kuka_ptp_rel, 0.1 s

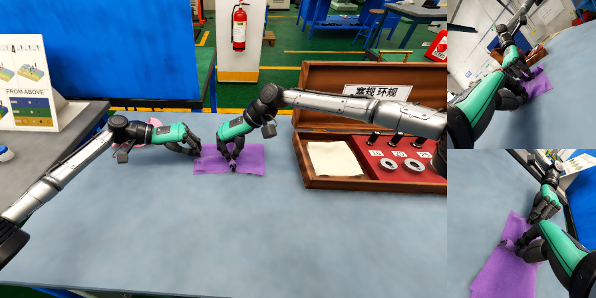R joints 96 20 -104 67 125 -51 -56, 560 20 16, -1 0 -100, 3 100 0, 0, tips 14 36 125, 24 49 125, 6 50 126, -10 43 56, -22 42 51. L joints 49 38 -41 69 122 -66 -84, 568 126 14, 10 -57 -82, -14 81 -57, 0, tips 16 -47 123, 23 -53 125, 6 -50 125, -10 -43 56, -22 -42 51. Torso joints 230. Base. Head 4 36. Camera 147 6 445, 72 6 -69, 7 -100 -1

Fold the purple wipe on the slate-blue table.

R: GRIP(3.3)
R: SET_thumb({thumb_x -0.5, thumb_y -14.5, thumb_z 2.5})
R: SET_index({index_x 1.7, index_y 14.0, index_z 2.5})
R: SET_middle({middle_x 0.2, middle_y 13.5, middle_z 2.0})
R: SET_ring({ring_x 0.8, ring_y -1.3, ring_z 3.9})
R: SET_little({little_x 0.6, little_y -0.8, little_z 2.3})
L: PTP_REL {A1 -0.06, A2 0.02, A3 0.04, A4 -0.06, A5 0.03, A6 -0.06, A7 -0.10}
